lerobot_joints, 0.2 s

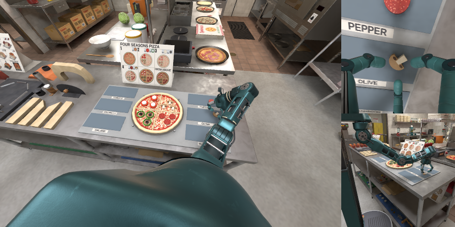R joints 14 49 64 43 -112 95, 616 -61 45, 6 -1 -100, -4 -100 0, 52, tips 0 -35 139, 30 17 140, -30 17 139. Torso joints 626. Base. Head 25 55. Camera 95 31 650, 52 25 -82, 43 -90 0
{"j1.pos": 14.0, "j2.pos": 49.4, "j3.pos": 63.9, "j4.pos": 43.4, "j5.pos": -112.4, "j6.pos": 94.9, "grip.pos": 35, "thumb_x.pos": 0.0, "thumb_y.pos": -34.7, "thumb_z.pos": 139.5, "index_x.pos": 29.6, "index_y.pos": 17.1, "index_z.pos": 139.6, "middle_x.pos": -29.5, "middle_y.pos": 17.1, "middle_z.pos": 139.1, "t1.pos": 625.7, "forward.pos": 0.0, "left.pos": 0.0, "turn_left.pos": 0.0, "pan.pos": 25.3, "tilt.pos": 55.0}

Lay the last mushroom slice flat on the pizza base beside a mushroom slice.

{"j1.pos": 13.7, "j2.pos": 50.0, "j3.pos": 57.9, "j4.pos": 42.2, "j5.pos": -109.6, "j6.pos": 92.4, "grip.pos": 35, "thumb_x.pos": 0.0, "thumb_y.pos": -34.8, "thumb_z.pos": 139.5, "index_x.pos": 29.7, "index_y.pos": 17.4, "index_z.pos": 139.7, "middle_x.pos": -29.6, "middle_y.pos": 17.4, "middle_z.pos": 139.2, "t1.pos": 625.7, "forward.pos": 0.0, "left.pos": 0.0, "turn_left.pos": 0.0, "pan.pos": 25.2, "tilt.pos": 55.0}
